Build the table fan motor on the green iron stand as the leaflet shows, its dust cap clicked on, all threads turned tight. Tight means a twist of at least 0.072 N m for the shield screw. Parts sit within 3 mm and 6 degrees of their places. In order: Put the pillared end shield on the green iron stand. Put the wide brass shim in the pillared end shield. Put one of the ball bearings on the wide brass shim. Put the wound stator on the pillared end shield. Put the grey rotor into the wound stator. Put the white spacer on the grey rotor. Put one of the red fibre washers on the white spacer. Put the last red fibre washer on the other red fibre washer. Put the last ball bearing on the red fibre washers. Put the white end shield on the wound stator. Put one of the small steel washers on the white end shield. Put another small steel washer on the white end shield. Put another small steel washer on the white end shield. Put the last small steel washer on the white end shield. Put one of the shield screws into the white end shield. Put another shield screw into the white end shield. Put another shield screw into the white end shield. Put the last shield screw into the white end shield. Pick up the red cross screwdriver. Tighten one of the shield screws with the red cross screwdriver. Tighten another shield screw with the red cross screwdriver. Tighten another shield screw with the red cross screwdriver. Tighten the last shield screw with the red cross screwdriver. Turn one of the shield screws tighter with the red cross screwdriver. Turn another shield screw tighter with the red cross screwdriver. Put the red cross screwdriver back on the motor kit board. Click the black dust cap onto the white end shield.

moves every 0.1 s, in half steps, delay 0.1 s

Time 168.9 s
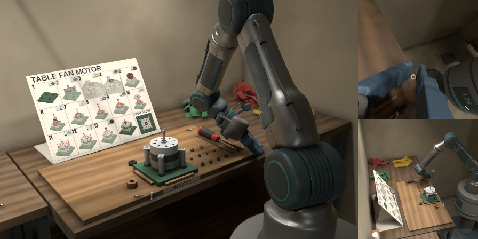C521 R562645542569570480486487402015e538527495

hold
R499496496
R499496496500500500497
hold
hold
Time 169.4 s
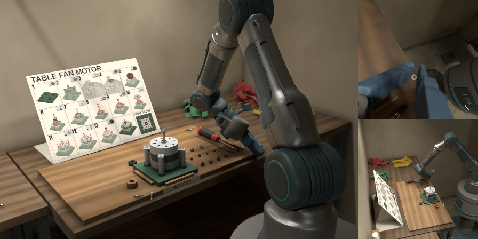C521 R562645542569570480486487402010e538527495

R499496496
hold
R501494496
hold
R501492496
R501490497
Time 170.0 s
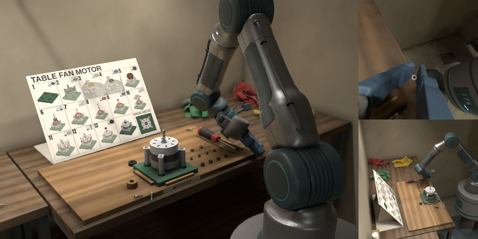C521 R562644541569570480486487402010e538527495

R501488497
R501490497
R501490497
R501490497
hold
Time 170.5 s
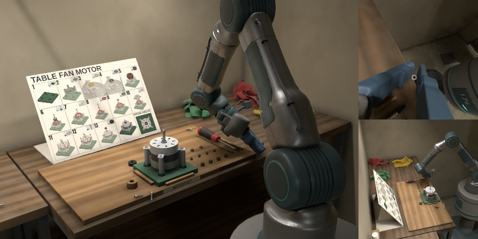C521 R562642541568570480486486402010e539526494

hold
hold
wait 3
R494482494500504500500
R483468487499512503500
R456456473498528505500
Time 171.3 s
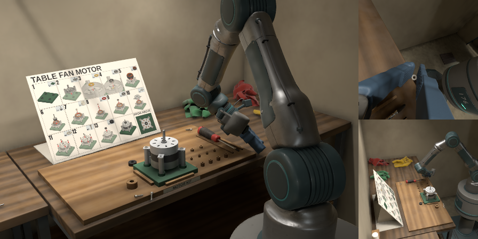C521 R562640541568570479484486402010e539525493

R432454459499544509500
R411452447498556511500
R404450441498562513500
R400452440498566513500
R396454442501568515500
